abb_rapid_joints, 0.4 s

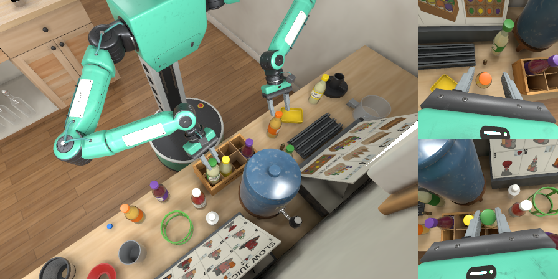R joints 73 48 -74 118 -131 81 64, 624 -193 254, 58 4 -81, 7 -100 0, 30. L joints 107 47 -123 121 -131 51 77, 601 182 213, 59 -16 -79, -27 -96 0, 59. Torso joints 655. Camera 910 -379 1055, -41 26 -88, 61 79 -5
T_ROB_R: MoveAbsJ [73.1,48.0,-74.3,117.9,-130.7,81.3,64.0], vmax, fine, tool0;
T_ROB_R: g_MoveTo 30.0;
T_ROB_L: MoveAbsJ [106.6,47.1,-122.6,121.5,-131.1,51.3,77.0], vmax, fine, tool0;
T_ROB_L: g_MoveTo 58.6;
Set_torso [654.8];

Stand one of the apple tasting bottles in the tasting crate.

T_ROB_R: MoveAbsJ [67.8,47.9,-76.6,116.8,-136.7,77.3,65.3], vmax, fine, tool0;
T_ROB_R: g_MoveTo 0.0;
T_ROB_L: MoveAbsJ [106.6,47.2,-122.6,121.5,-131.2,51.3,77.0], vmax, fine, tool0;
